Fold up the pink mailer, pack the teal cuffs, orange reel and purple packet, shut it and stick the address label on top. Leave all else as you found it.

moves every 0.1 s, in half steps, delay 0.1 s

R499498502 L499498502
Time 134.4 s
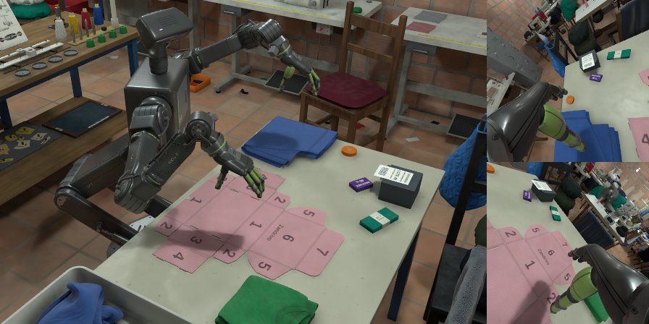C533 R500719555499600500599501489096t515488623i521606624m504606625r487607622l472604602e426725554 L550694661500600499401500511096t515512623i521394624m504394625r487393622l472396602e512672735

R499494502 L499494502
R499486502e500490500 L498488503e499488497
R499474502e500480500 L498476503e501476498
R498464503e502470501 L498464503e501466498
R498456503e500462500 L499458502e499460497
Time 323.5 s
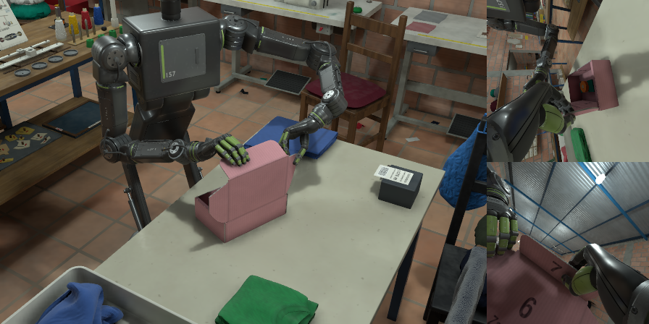C533 R504706571577525442528404495000t515540622i520553625m504550624r487547622l473549610e399737639 L542722595486571431598499479000t515462623i520450624m505447625r488436620l472440609e571675692

R501528498486500488500e529498521
R500518496494500494500t502521491i500483492
hold
R499510497502502501500
hold
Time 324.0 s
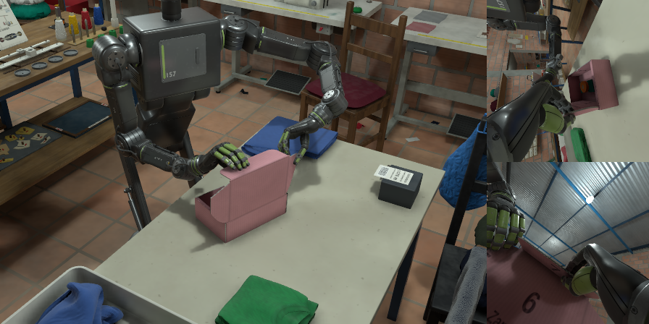C533 R504710571579510440518402508000t515538623i518552624m504550624r487548622l473549610e407737647 L542722595486571431598499479000t516462623i520450624m505447625r488436620l472440609e571675693

hold
R497502501510500506500t501516494i501486495m501494497r501497498e479502488 Lm500510494r500501500
R494494503518500513500t500506498i501496498m500498499r500499499
R492486507525500517500t500499500i500501500m500501500r500501500l500501500 L496496500500500500500
R493478508529502517500t501500500
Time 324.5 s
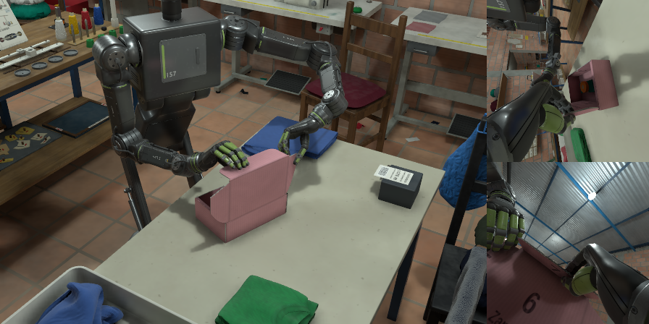C533 R504710571579513440520402505000t514538623i518552625m504550624r488548622l473549610e403737645 L542722595486571431598499479000t516462623i520450624m505447625r488437620l472440609e571675693

R498468508534504513500t501498500i500502500m500502500r500502500l500503500
R504462505537504508500t500496500i500503500m500504500r500504500l500505500
R507458504536504505500t500488500i500514500m500514500r499524501l500521501 Lt502478491i500511495r500501500
R508454502536504505500t500490501i501514500m500512500r500519500l499517500
R506452501538504506500t500493501i502510500m500512501r501513499l500510499
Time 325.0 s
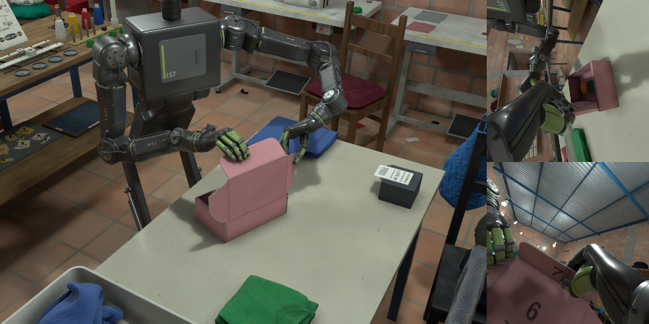C533 R504702573575541448531409473011t515532623i518559625m503558624r487557623l472558610e397736632 L542722595486571431598499478000t515462623i520450624m505447625r488438620l472440609e571675693

R502456501537500508500t500496501i502504501m500507501r501504499l501506499e528480431
R489462498529490514500t500493501i502507501m500509501r500507500l501510499e501466406
R478472494519482520500t500494500i501506500r500506500l500509500e474454393
R467482493506476522500e450448398
R465492493497470521500 L497498501
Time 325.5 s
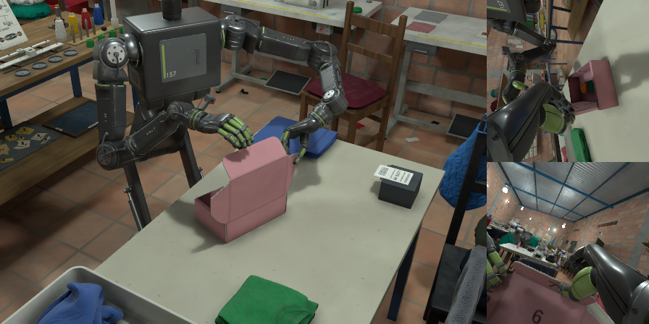C533 R503693574571562466543424451038t515520625i521574626m503574625r487575622l473577609e399729611 L542722595486571432598499479000t515462623i520450624m505447625r488438620l472440609e571675693

R464496495495468520500 Lt502477490i500513494m500512493r500501500
R464496495493468519500
R464496495493468521500 Li498510495
R464498495493468521500 Lt503476490i494506498m502511494r500501500
R464498495495470520500
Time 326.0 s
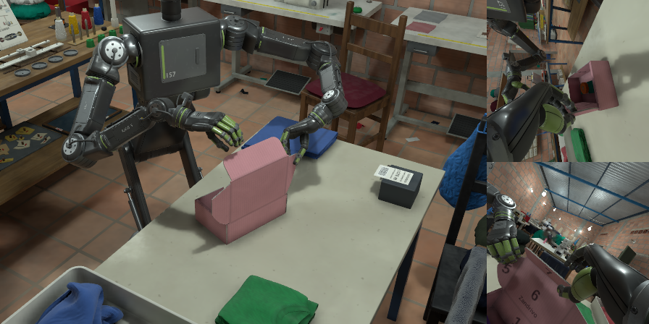C533 R494693573564575482569434471041t514519624i521575625m503575626r488576622l472578609e380711589 L542722595486571432598499478000t515463623i525452623m502447625r487439620l472440609e571675693

R466498494495470520500 Li497510495
R465496496493468519500 Li499512494r501501500
R465498496493468519500
R466498499494468522500
R468498500494468522500
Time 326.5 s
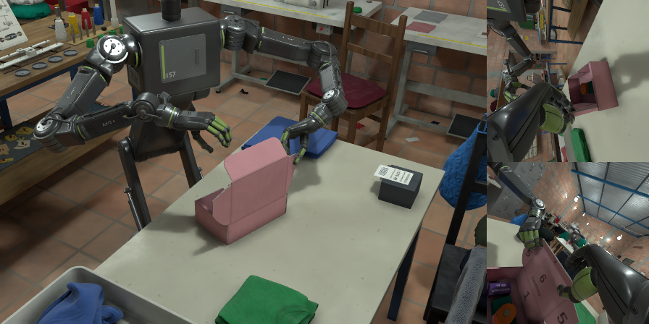C533 R485694572552585494585448498041t514519624i521575625m503575626r488576622l472578609e368691580 L542722595486572432598499478000t514463623i523451624m502447625r488440621l472440609e571675693

R468498500493468519500 Lt504476490i496510495m503512493r500502500
R468498500493468519500
R469498498492468518500
R472502496490468517500 Lt506477490i500512494r500502500
R477504492487466511500
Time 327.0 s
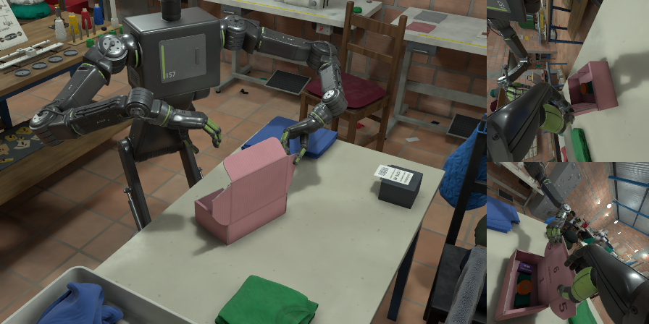C533 R475694571536593501590465527041t514519624i521575625m503575626r488576622l472578609e369684577 L542722595486572432598499479000t513463623i519451624m506448624r488441621l472440609e571675693

R480506486485466505500
R486510480483468497500
R491512479482468492500 Lt507475490i502512494r500502500
R494514478481468489500
R498512476482470487500
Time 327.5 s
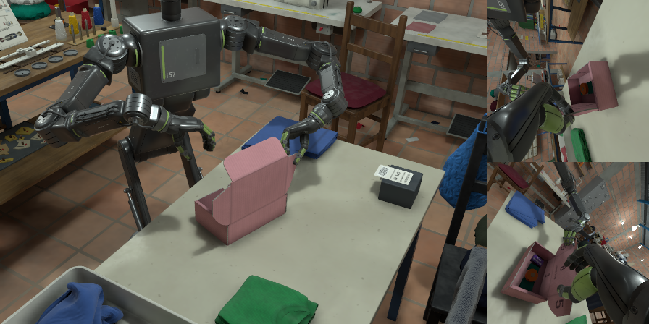C533 R471697567534594497577474558041t514519624i521575625m503575626r488576622l472578609e373684576 L542722595486572432598499479000t513463624i518452623m506449624r488443621l472440609e571675693

R498512476482470487500
R498514476480470486500 Lr500502499
R498514476481470485500
R498514476480470486500
R498512476480470486500 Lt508475489r500501500
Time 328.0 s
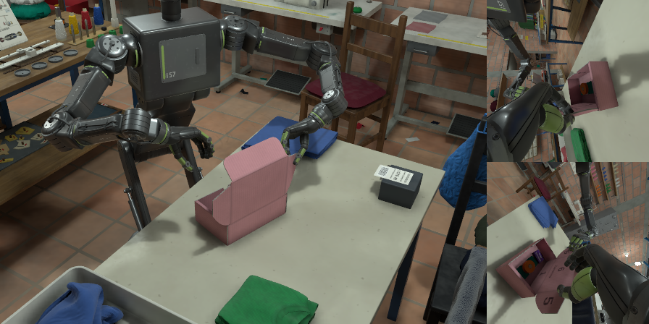C533 R471701559548588493554477581041t514519624i521575625m503575626r488576622l472578609e377688575 L542722595486572432598499479000t513463624i518452623m506449624r488445620l472440609e571675693

R498512476482470487500
R496512475482470487500
R496512475480470486500
R498512476481470485500
R499514474482470487500
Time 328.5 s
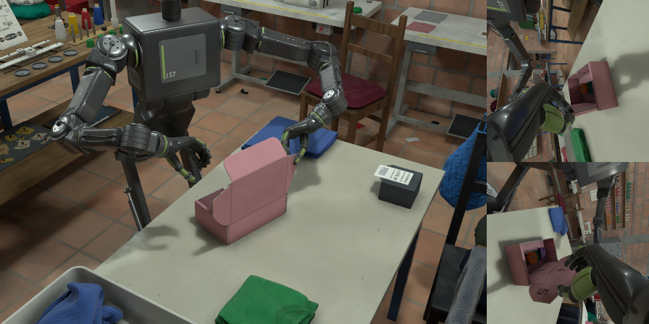C533 R471704552560579494526488596041t514519624i521575625m503575626r488576622l472578609e384688574 L542722595486572432598499478000t513463624i518452623m506449624r488445621l472440609e571675693

R503518474482470487500
R510522478484474488500
R521528487489484491500 Lt509475489m499511494r500502499
R528530495495494497500
R518520501 Lt506474489m497505498r500502499
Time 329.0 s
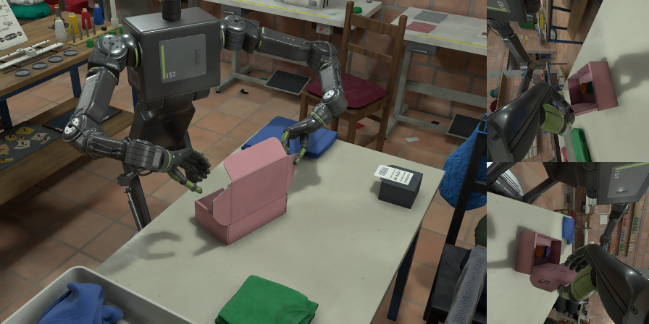C533 R474710546570571499501500600041t514519624i521575625m503575626r488576622l472578609e393688573 L542722595486572432598499478000t514464624i518452623m507449623r488445621l472440609e571675693

Lt508473489i501509496
Lm497505498
Lt509475489i501512494m500508496
Lr500501500
R504498493
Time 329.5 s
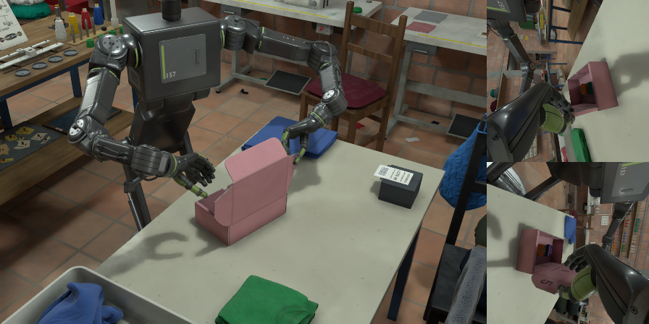C533 R477713546570571499501501600041t514519624i521575625m503575626r488576622l472578609e395689573 L542722595486572432598499478000t514463624i520451624m504448624r487445620l472440609e571675693

R514494476502498501500
R522494466503498502500
R528500472502498504500
R528510488502500504500t501506500i500496500m501494500r500495500l500496500
R527522506
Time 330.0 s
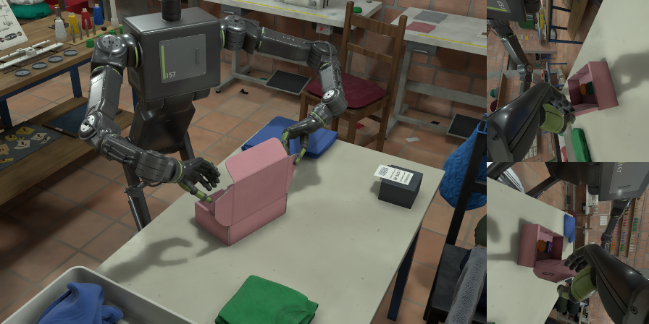C533 R481713540569572501500498600041t514519624i521575625m503575626r488576622l472578609e405684571 L542722595486571432598499479000t515463624i521451624m505448624r487446621l472440609e571675693

R524532514500500500500t500505500i500496500m500494500r500495500l500496500
R523532513t500503500i500496500r500496500l500496500 Lt508476490i498514493m500509495
R517524510t500504500i500496500m500494500r500495500l500495500
R507512508t500504500i500496500r500495500l500495500
R499502506t500501500i500496500m500494500r500500499l500495500
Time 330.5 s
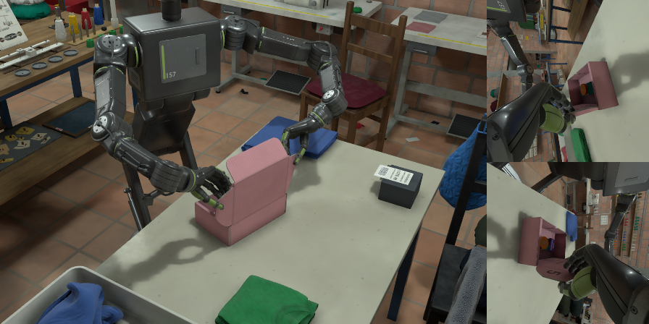C533 R488720542568573502500498600027t515526624i521569625m504567626r488569622l472571609e412685572 L542722595486571432598499479000t516463624i522451624m505449624r487446621l472440609e571675693

R494498506500502500500t500499500i500496500m500494500r500501500l500495500
R495496509i500496500m500494500l500494500 Lt506476490i497515492m500509495
R495496509t500499500i500496500m500494500l500494500
R494496506i500495500m500500499l501494500
R494498506498502499500i500495500l501494500e490498497
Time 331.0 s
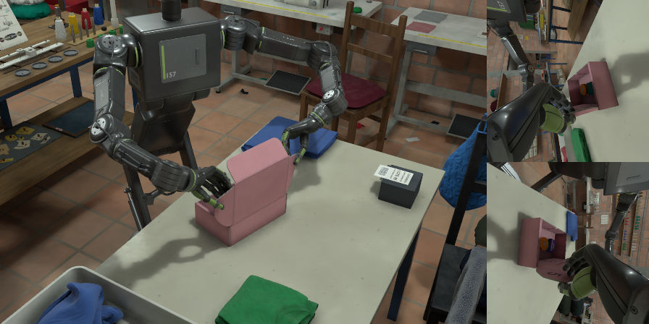C533 R488721543568573501500498600021t515524625i521562625m504558626r488568622l472562610e410687573 L542722595486571432598499479000t515463624i521452624m505449624r487446621l472440609e571675693

R496498507i500495500l500494500
R496498507i500495500l500494500
R497498505500504500500i500495500 L498498499500496500500
R500498504500510500500i500495500 L500498496502488501500m500510494
R503498502500518500500t500508499i500498499m500499500r500499500l500500499 L501496494502480501500
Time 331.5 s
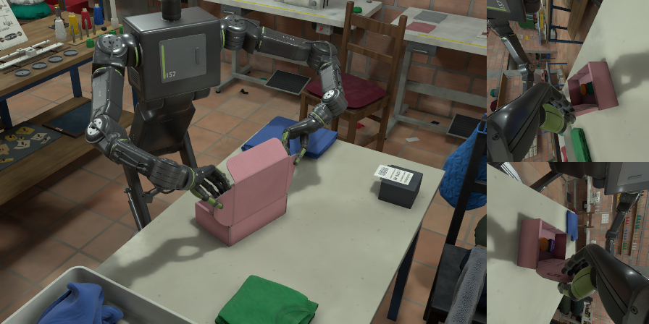C533 R488721544568573500502498600018t515524625i521555626m504559625r488568622l472554610e407688573 L542722595486571431598499479000t515463624i521452624m505449624r487446621l472440609e571675693

R506498501500524500500t501519496i500494497m500496499r500497499 L502496492503472502500e504486509
R507498504499530502500t502528490i499490494m500494497r500496499 L502496489503466502500t507476490m503513492r501501500
R508496507499532502500t502519494i499493497m500493497 L500496488502464501500
R509496508498532499500i500492496m501491495 L494498490502464501500
R513496510498532499500t502514495i500490496m501490496r500498500 L490498490502464501500t506476490m502512493r500501499
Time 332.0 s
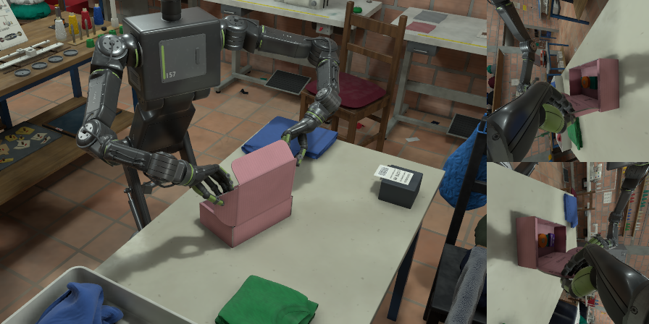C533 R489721544566574486522499598003t515536622i520550623m504559625r488565621l472554609e399693574 L543721592501573432600501501000t515464624i521452623m503449624r488446621l472440609e572672696

R512498511498532496500t502518493i499489495m501491496 L485500489498464499500
R515500513496532495500m500493497r500498500 L485502487497464498500m501510495r500501500
R516500512494530494500t502521492i499487494m500493497r500498500l501497500 L483502486496466495500m499506497
R517500510492526493500t503521492i500486494m500494498r500498500 L483502486494472494500
R515502511493522492500t503522492i499485494r500498499l500497500 L480504486493476496500m500507496r500501500
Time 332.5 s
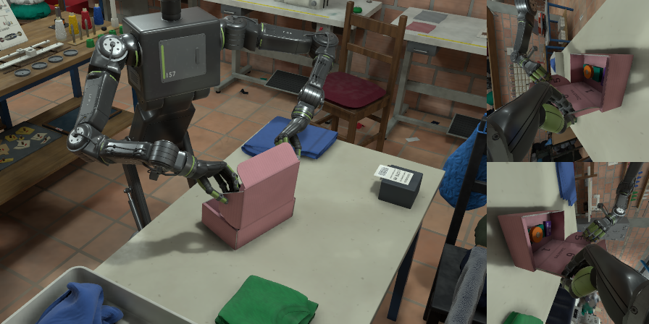C533 R493720546560571463552500586000t515536622i520549623m504553623r488562621l472554609e391698578 L542721589526572435593499537000t515464624i521453623m505450623r488447620l472440609e573667696

R515506511493524492500t503523491m500495499r500498499l500497500e483512509 L479506484491474495500m500508495
R518508513493526492500 L482506483490470494500
R518510513492526491500t502524490 L483506481489468496500
R518510513492526491500 L485508482487468495500
R515510511495522493500 L487508483490472494500t504476490m502508495r500501500
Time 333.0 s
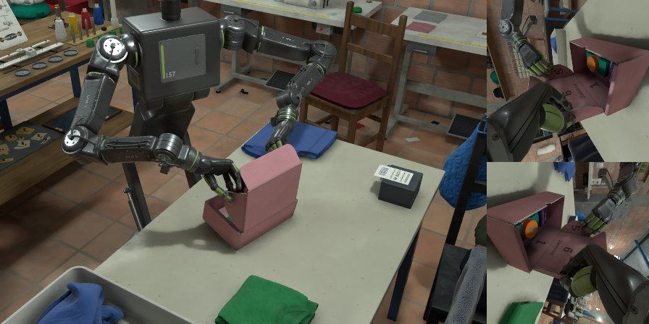C533 R497721548555563445571500571000t516535623i522547624m504551624r488559620l472549609e387702581 L538722584546564439580499559000t516464624i521452624m503452623r488448620l472440609e571677692

R513510510496516495500 L491506488493478496500
R508508507498510496500i497485492 L492506493495488497500m501506496
Lm498501499r500501500
L497504501
Lm499503498
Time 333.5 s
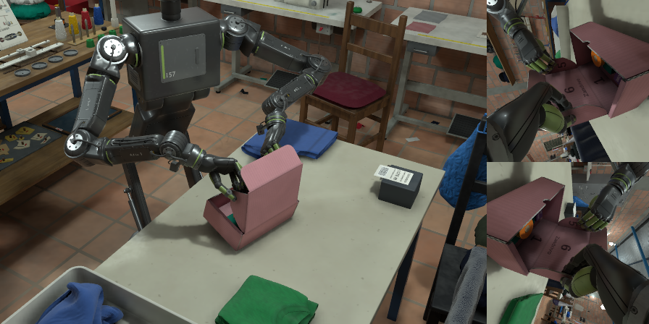C533 R500721549550559437580498561000t515536623i520547624m504550623r488559620l473549609e387706584 L536722582557559443570502571000t516464624i521451624m506451623r488449620l472440609e567687689

Lm500506497r500501500
R498506499 L496504502
R492506509497498501500 L490504513500498500500
R486508520496496500500 L483506522499496497500
R482508524497496498500 L480506527499496497500
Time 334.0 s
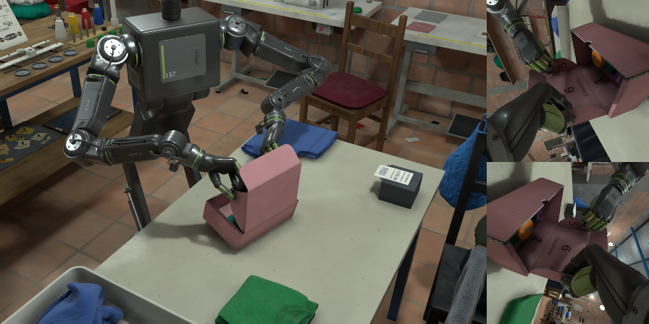C533 R499721551551558436579498561000t515536623i520548624m504550623r488559620l473549609e386706584 L535722583558558443569502572000t516464624i521451624m504451623r488450620l472440609e567687689

R482510524495498497500t504523490i499483491m500499499 L481508528498496496500
R483514522491498495500 L482512527494494494500
R483520522487500490500 L482514527490494490500
R483526522482502483500 L482520524484494484500t504477491r500502499
R481532521477502480500 L483526522477494480500
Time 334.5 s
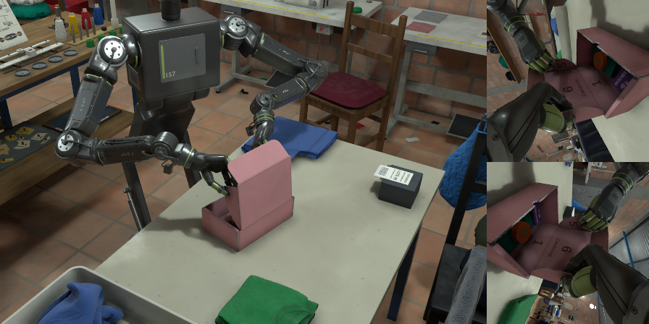C533 R494723557556548432578496562000t516536623i521548624m504550623r488559620l473549609e378709589 L530724590563550441567503574000t516464624i521451624m504451623r488450621l472440609e565693693

R479536520474502478500 L483530525473496475500
R481540517474502478500 L486534524474496473500
R482542515474500478500 L487536523474498473500
R483540513473498480500t503522491i497482490m500499500 L491536520473498475500e469538526
R485534510478500483500 L493530517478498478500
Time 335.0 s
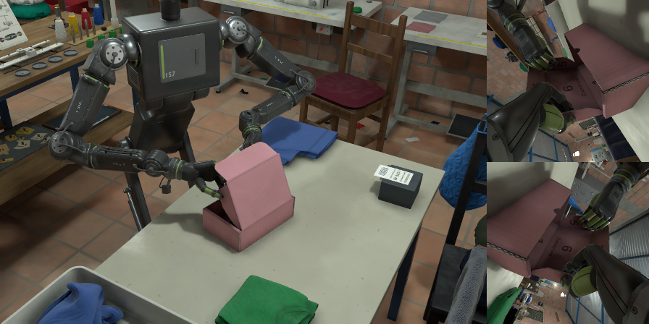C533 R489729562562518424578492562000t516536623i521548624m504550623r488559620l473549609e369716601 L525730596572519433567506574000t515464624i521452624m504451623r488450621l472440609e557707701

R490526506485500489500 L495522513486498485500
R496518502491500495500 L498512508492498493500
R498510499 L501506503497500498500
hold
L503500502
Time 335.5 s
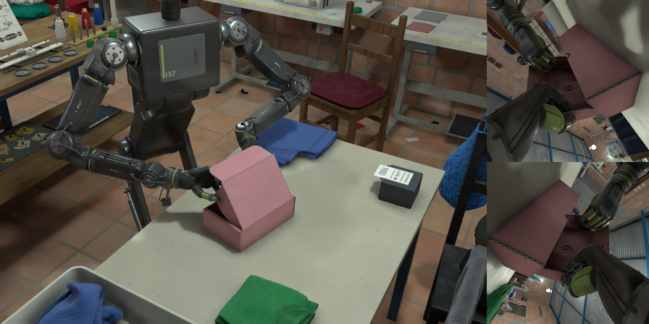C533 R487732563564505423577492563000t516536623i522548624m504550623r488559620l473549609e367717603 L524734598573505432567507574000t515464624i521452623m504451623r488450621l472440609e553711703

R500504500t502517494i498486493m500499500
Rt501506498i499495498m500499500
R499504502t500499500i501501500m500501500r500501500l500501500
Rt501497500i501504501m500504500r500504500l500504500
R499502502t501496500i501508502m500506500r500506500l500505500
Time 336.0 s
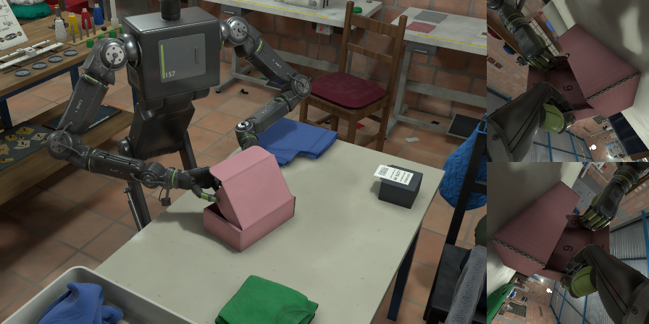C533 R487733563563505423577492563001t515533623i522549625m504551623r488560620l473550609e366717604 L524734598574505433567507574000t515464624i521452623m504451623r488450621l472440609e553711703

R499500502t501494500i500514501m500510501r500505501l500515500
R494500506t500494501m500509502r500503501l500512500
R479506520t500493501i500510500m500509502
R460512533t500499501i500505500m500506501r500501501l500507500 L499500502
R441514531t500502500
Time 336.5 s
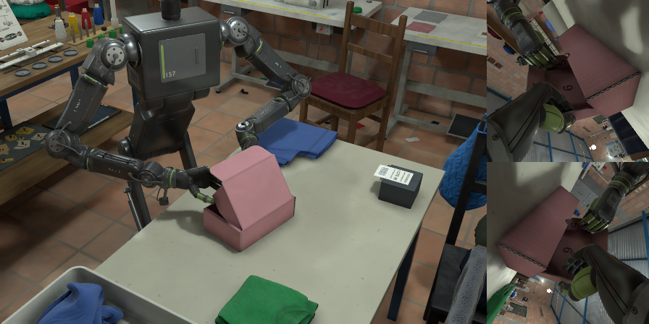C533 R484734566563505423577492563025t515524624i522565626m504564625r488566621l473564609e364717606 L525734598574505433567507574000t515464624i521453623m504451623r488450621l472440609e553711703

R429508515t500501500i499504500m500504500r500504500l500506500
R420492482502500501500t500499500l500504500
R420480459508500502500t500496500i500505500m500505500r500505500l500505500 Lt504475490
R444470465521502503500t500486500i500513500m500513500r500512500l500511500
R473466487534504506500m500512500r500512500
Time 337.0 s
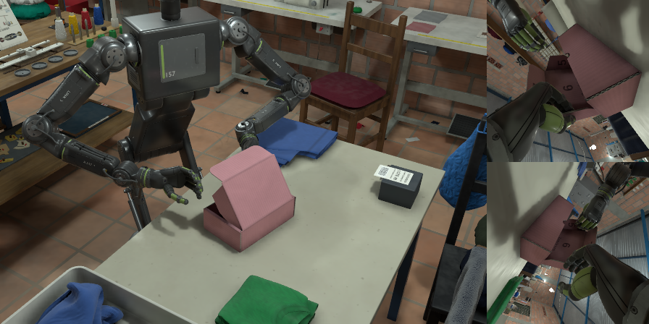C533 R465734563563510423578490562032t515523624i521571626m504571626r488572621l473573609e349705606 L524734598574505433567507574000t515464624i521452623m504451623r488450621l472440609e553711703

R490466501537504508500
R497468505537504508500l500504500
R499470506537504508500
R500470504538504506500
R500470504538504506500e497484489
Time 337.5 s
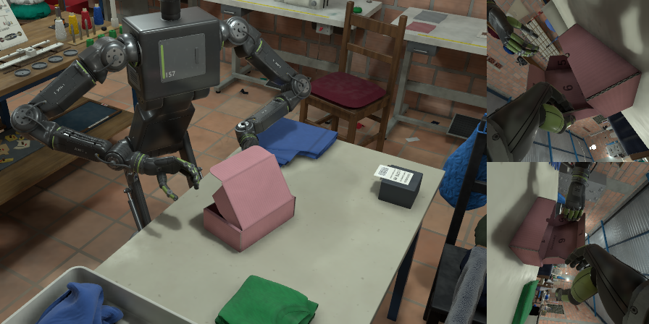C533 R462727564559540430581475554054t515512624i521581626m504581626r488582621l472584609e344696603 L524734598574505433567507574000t514464624i521452623m504451623r488449621l472440609e553711703

R500470504537504508500
R500468504537502508500
R500468504536502505500
R498470503538504506500
R500472504537504508500
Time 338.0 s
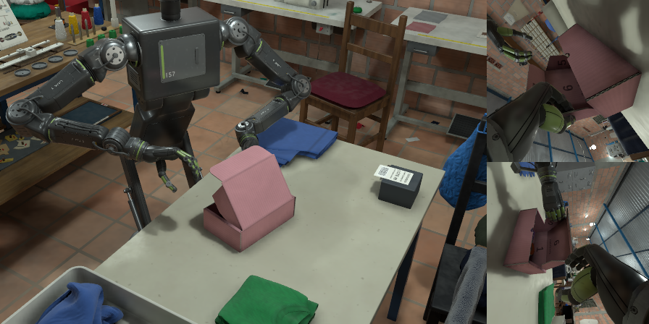C533 R462720565554566448584463540055t515512624i521581626m504581626r488582621l472584609e343690599 L524734598574505433567507574000t514464624i521452623m504451623r488450621l472440609e553711703

R500470504537504508500
R498470503537504508500
R499470502538504506500
R501472503538504506500
R504474505537504508500
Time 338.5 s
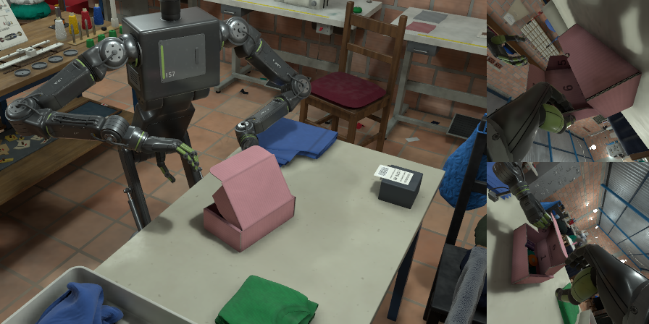C533 R461713567547584473588458523055t515512624i521581626m504581626r488582621l472584609e345686594 L524734598574505433567507574000t514464624i521452623m504451623r488450621l472440609e553711703

R511476504536506509500m500501500
R526478508534512513500
R537482512530516515500
R549486515527518518500
R560490516525520521500
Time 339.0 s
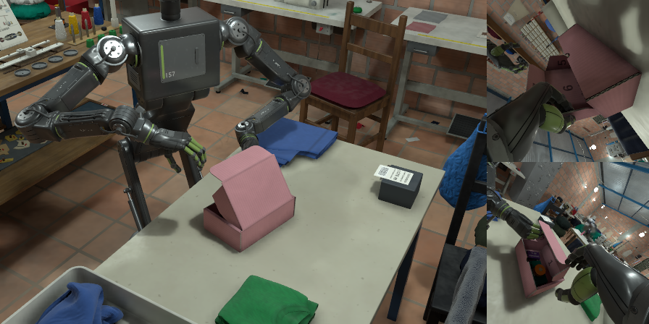C533 R467709569536593498593464501055t515512624i521581626m504582626r488582621l472584609e354688587 L524734598574505433567507574000t514464624i521452623m504451623r488450621l472440609e553711703

R566490517521522524500
R568490518521522524500
R565492519521522524500
R567494520521522524500
R568494518519522523500
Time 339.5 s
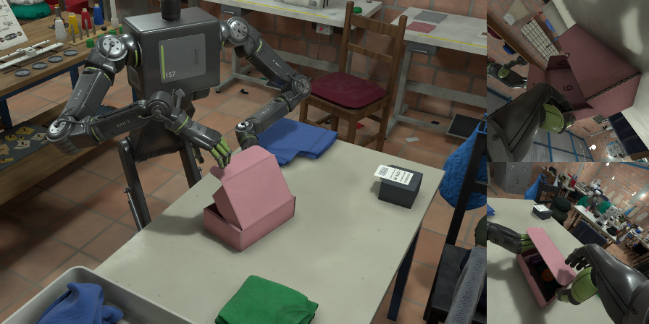C533 R482707573517598511597485480055t515512624i521581626m504582626r488582621l472584609e380691576 L524734598574505433567507574000t514464624i521452623m504451623r488450621l472440609e553711703

R568494518521522524500
R563494518521522524500
R563494518519522523500
R564494516519522523500
R564496516519522523500
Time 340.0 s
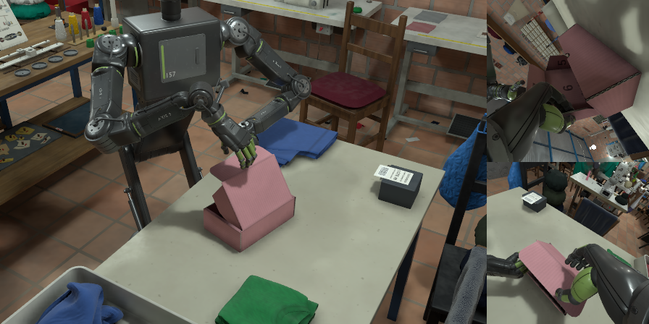C533 R501706579497595530590516458055t515512624i521581626m504582626r488582621l472584609e407687572 L524734598574505433567507574000t514464624i521452623m504451623r488449621l472440609e553711703

R555502518515520518500
R538512517510518510500 Lt504481493i499510495m500504498
R512528516498512499500 Lt501494498i500504498m500501499r500501500
R488540514488506489500 L496500502t500501500i500499500m500499500r500499500l500499500
R476540509486502485500 Lt500503500i500496500m500497500r500497500l500496500
